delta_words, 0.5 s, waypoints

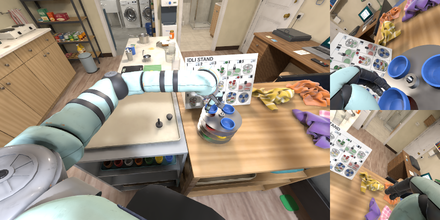R 476 48 126, 0 100 0, 37 0 93, 81, tips 13 -10 103, 18 89 104, 3 89 105. L 199 400 372, 0 100 0, -76 0 -64, 49, tips 13 -7 105, 21 -69 106, 5 -70 105. Base. Head 22 45. Camera 578, -2 74 67, 100 2 0

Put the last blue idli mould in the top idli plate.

R right 0 tipaway 0 L right 2 down 24 cw 1 close 1t500501500i500499500m500499500 B500500500 E497498
